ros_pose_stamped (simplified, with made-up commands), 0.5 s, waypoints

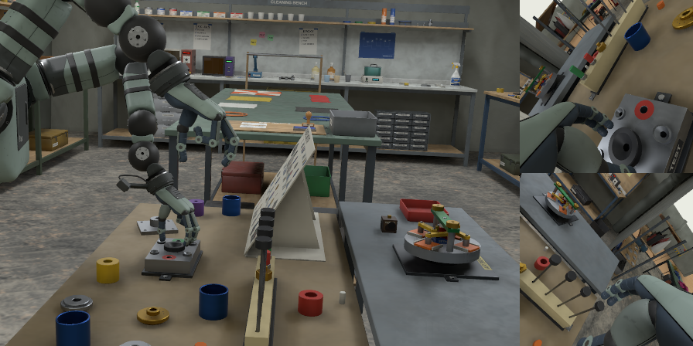R 457 -398 320, -1 0 -100, 94 -33 -1, 56, tips 13 7 105, 20 75 106, 5 75 105, -8 34 55. L 449 -17 59, -2 -3 -100, -82 57 0, 50, tips 13 -5 105, 20 -68 105, 5 -68 106, -9 -35 48. Base. Camera 334 -1346 502, 22 95 -21, 98 -21 4
right_pose: {position: {x: 0.4573, y: -0.3980, z: 0.3200}, orientation: {x: -0.816, y: -0.578, z: 0.004, w: 0.002}}
right_gripper: {position: 0.0555}
right_thumb: {thumb_x: 0.0128, thumb_y: 0.0069, thumb_z: 0.1052}
right_index: {index_x: 0.0195, index_y: 0.0747, index_z: 0.1059}
right_middle: {middle_x: 0.0053, middle_y: 0.0754, middle_z: 0.1053}
right_ring: {ring_x: -0.0084, ring_y: 0.0339, ring_z: 0.0552}
left_pose: {position: {x: 0.4494, y: -0.0174, z: 0.0591}, orientation: {x: 0.463, y: -0.886, z: 0.009, w: 0.014}}
left_gripper: {position: 0.0504}
left_thumb: {thumb_x: 0.0128, thumb_y: -0.0052, thumb_z: 0.1047}
left_index: {index_x: 0.0203, index_y: -0.0684, index_z: 0.1053}
left_middle: {middle_x: 0.0054, middle_y: -0.0680, middle_z: 0.1055}
left_ring: {ring_x: -0.0087, ring_y: -0.0349, ring_z: 0.0485}
base: {forward: 0.0000, left: 0.0000, turn_left: 0.000}

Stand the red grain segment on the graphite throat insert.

right_pose: {position: {x: 0.6200, y: -0.3246, z: 0.2365}, orientation: {x: -0.918, y: -0.397, z: 0.001, w: -0.003}}
right_gripper: {position: 0.0629}
right_thumb: {thumb_x: 0.0128, thumb_y: 0.0019, thumb_z: 0.1042}
right_index: {index_x: 0.0195, index_y: 0.0767, index_z: 0.1050}
right_middle: {middle_x: 0.0053, middle_y: 0.0774, middle_z: 0.1053}
right_ring: {ring_x: -0.0085, ring_y: 0.0339, ring_z: 0.0550}
left_pose: {position: {x: 0.5195, y: 0.1264, z: 0.1039}, orientation: {x: 0.518, y: -0.855, z: 0.007, w: 0.010}}
left_gripper: {position: 0.0710}
left_thumb: {thumb_x: 0.0128, thumb_y: 0.0024, thumb_z: 0.1048}
left_index: {index_x: 0.0203, index_y: -0.0804, index_z: 0.1053}
left_middle: {middle_x: 0.0054, middle_y: -0.0810, middle_z: 0.1055}
left_ring: {ring_x: -0.0087, ring_y: -0.0343, ring_z: 0.0544}
base: {forward: -0.0002, left: 0.0002, turn_left: 0.000}
